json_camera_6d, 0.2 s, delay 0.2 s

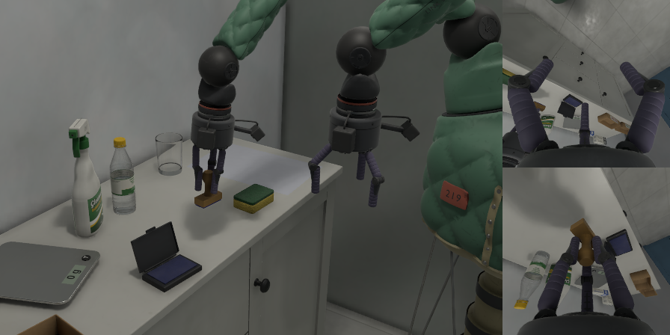R -88 34 1307, -11 92 38, 76 32 -56, 24. L 167 42 1101, -1 91 42, 54 36 -76, 102. Camera 708, 2 -91 -42
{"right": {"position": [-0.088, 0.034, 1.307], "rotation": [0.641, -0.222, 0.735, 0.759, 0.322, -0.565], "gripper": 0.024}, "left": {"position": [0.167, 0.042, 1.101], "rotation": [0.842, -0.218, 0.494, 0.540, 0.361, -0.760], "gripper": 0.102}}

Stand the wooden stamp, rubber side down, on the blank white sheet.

{"right": {"position": [-0.050, -0.015, 1.418], "rotation": [0.642, -0.227, 0.732, 0.759, 0.322, -0.565], "gripper": 0.000}, "left": {"position": [0.167, 0.042, 1.101], "rotation": [0.842, -0.217, 0.495, 0.540, 0.362, -0.760], "gripper": 0.102}}
